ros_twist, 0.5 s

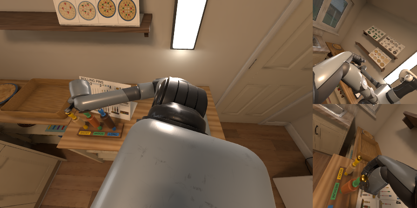R 579 -269 298, -1 2 -100, 99 -12 -1, 18, tips 17 29 123, 25 64 124, 6 63 124, -13 42 57. L 168 294 835, -27 -93 -24, -96 28 -1, 96, tips 17 13 122, 29 -106 123, 6 -107 125, -18 -107 121. Base. Head -71 54. Camera 73 -70 835, 19 -56 -81, -95 -32 0

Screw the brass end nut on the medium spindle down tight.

right_twist: {linear: {x: 0.003, y: 0.001, z: 0.000}, angular: {x: 0.00, y: 0.01, z: -2.07}}
right_gripper: {position: 0.003}
right_thumb: {thumb_x: 0.000, thumb_y: 0.000, thumb_z: 0.000}
right_index: {index_x: 0.000, index_y: 0.000, index_z: 0.000}
right_middle: {middle_x: 0.000, middle_y: 0.000, middle_z: 0.000}
right_ring: {ring_x: 0.000, ring_y: 0.000, ring_z: 0.000}
left_twist: {linear: {x: 0.000, y: 0.000, z: 0.000}, angular: {x: 0.00, y: 0.00, z: 0.00}}
left_gripper: {position: 0.096}
left_thumb: {thumb_x: 0.000, thumb_y: 0.000, thumb_z: 0.000}
left_index: {index_x: 0.000, index_y: 0.000, index_z: 0.000}
left_middle: {middle_x: 0.000, middle_y: 0.000, middle_z: 0.000}
left_ring: {ring_x: 0.000, ring_y: 0.000, ring_z: 0.000}
cmd_vel: {linear: {x: 0.000, y: 0.000}, angular: {z: 0.000}}
head: {pan: 0.00, tilt: 0.00}
